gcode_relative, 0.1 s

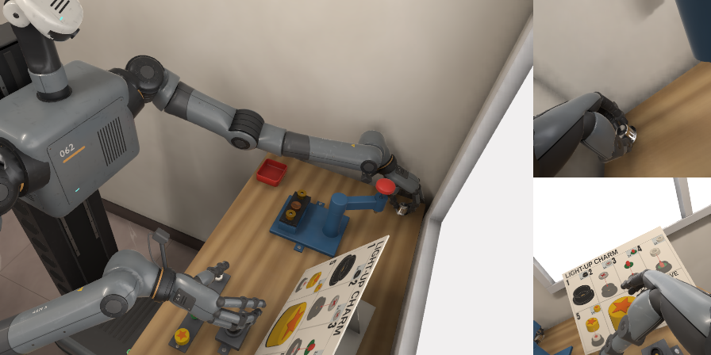R 557 -79 184, 39 80 -45, 91 -42 4, 96, tips 17 -13 122, 29 106 124, 6 107 125, -18 107 121. L 786 475 23, 17 4 -98, -97 -15 -18, 21, tips 17 -30 122, 26 -69 124, 6 -67 124, -13 -40 64. Base. Camera 768 -454 932, -30 64 -71, 88 48 6

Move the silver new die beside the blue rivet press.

T2 G91 G1 X-0.7 Y0.1 Z3.6 A0.0 B0.0 C0.0 S5.4
T2 M100 (thumb) -0.1 -1.5 -0.2
T2 M100 (index) -0.4 2.6 -0.7
T2 M100 (middle) 0.0 2.0 -0.5
T2 M100 (ring) 0.0 0.0 -1.3
